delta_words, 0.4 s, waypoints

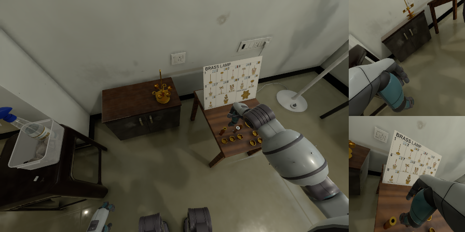R 329 663 391, -5 100 2, 26 0 97, 28, tips 22 25 153, 22 91 155, 8 54 92. L -340 878 -87, 0 100 -1, 12 -1 -99, 45, tips 21 -25 153, 30 -91 154, 6 -91 154. Base. Head -7 58. Camera 1214, 0 85 53, 100 0 0

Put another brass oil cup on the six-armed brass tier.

R right 151 down 32 near 30 tipnear 1 cw 17 tipright 2 open 1t500500500i500500500m500500499 L right 0 tipaway 0 open 1t500500500 B500500500 E501500
